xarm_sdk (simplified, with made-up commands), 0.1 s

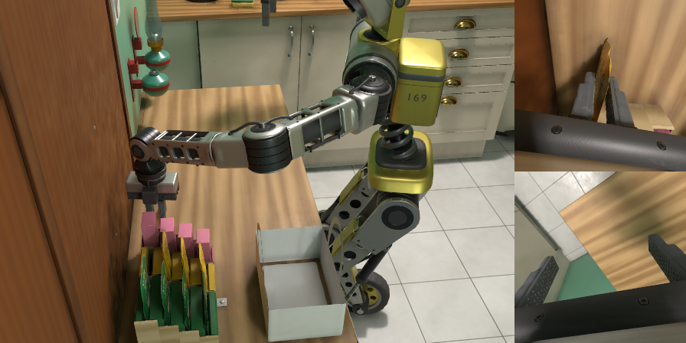R 380 -349 308, 0 0 -100, 0 100 0, 110. L 504 399 79, 0 0 -100, -99 -16 0, 15. Base. Camera 61 1336 949, 17 -79 -59, -98 -21 0
right.set_servo_cartesian([380.1, -349.0, 308.2, -179.9, -0.1, 180.0])
right.set_gripper_position(850)
left.set_servo_cartesian([503.7, 399.3, 78.5, 180.0, 0.1, -80.8])
left.set_gripper_position(113)
base.move(0.0, 0.0, 0.0)

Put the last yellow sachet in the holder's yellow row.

right.set_servo_cartesian([380.3, -348.8, 308.1, -179.9, -0.1, 180.0])
left.set_servo_cartesian([503.6, 399.1, 78.2, 180.0, 0.2, -80.8])
left.set_gripper_position(90)
base.move(-0.1, 0.0, 0.0)
